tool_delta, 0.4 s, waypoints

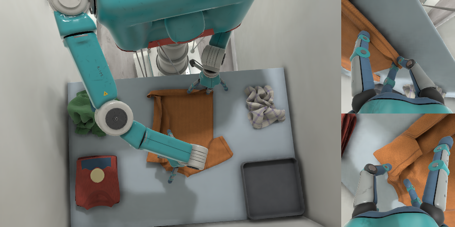R -8 1075 -22, -41 91 0, 91 41 1, 40, tips 0 -27 123, 92 0 112, 0 27 123, -96 0 109. L 152 1104 242, 3 94 -34, -6 34 94, 0, tips 0 5 125, 76 0 122, 0 -6 128, -75 0 122. Base. Camera 1932, 0 99 13, 100 0 0

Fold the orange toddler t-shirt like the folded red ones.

R505501521500500500499t500500500i504500496m500500500r500500500 L500500500500500500501t500463465i500500500m500554439r500500500 B500500500
